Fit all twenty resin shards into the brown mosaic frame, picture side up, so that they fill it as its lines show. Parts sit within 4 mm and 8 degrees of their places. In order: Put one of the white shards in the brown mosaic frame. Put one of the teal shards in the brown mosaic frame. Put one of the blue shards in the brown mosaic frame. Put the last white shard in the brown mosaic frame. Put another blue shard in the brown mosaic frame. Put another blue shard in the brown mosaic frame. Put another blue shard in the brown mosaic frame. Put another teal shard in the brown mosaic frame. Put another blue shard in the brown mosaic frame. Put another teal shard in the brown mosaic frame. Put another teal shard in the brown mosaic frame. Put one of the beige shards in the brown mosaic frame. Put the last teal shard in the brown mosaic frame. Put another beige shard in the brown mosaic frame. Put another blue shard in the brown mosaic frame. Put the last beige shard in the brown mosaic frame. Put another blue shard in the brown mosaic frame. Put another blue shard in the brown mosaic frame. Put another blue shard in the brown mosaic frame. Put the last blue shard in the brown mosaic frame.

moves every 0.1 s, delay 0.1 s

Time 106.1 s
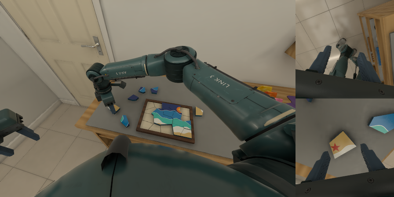C547 R447612338499600500548501412065e519541323 L396589282500600500571500571056e363539214 E487548

R500501501500500500500
hold
hold
hold
R500504500
R500508500
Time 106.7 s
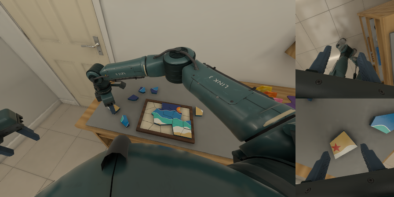C547 R447612338499600501548501412065e519542323 L396589282500600500571500571056e363539214 E487548

R500510500
R500510500
R500507500
hold
hold
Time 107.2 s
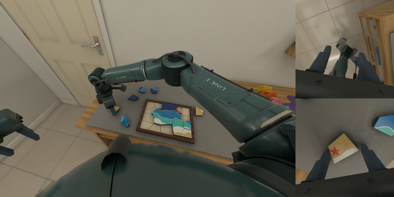C547 R447617339499600500548501412065e518544322 L396589282500600500571500571056e363539214 E487548

R500500500500500500486
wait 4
R500500500500500500492
hold
hold
R500491500
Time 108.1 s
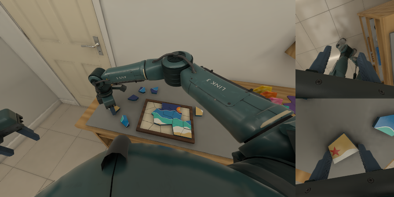C547 R447617339499600500548501412056e518544322 L396589282500600500571500571056e363539214 E487548

R501483500500501500500
R504481499500505500500
R507484497500511500500
R512489494500522500500
R519494491500532500500
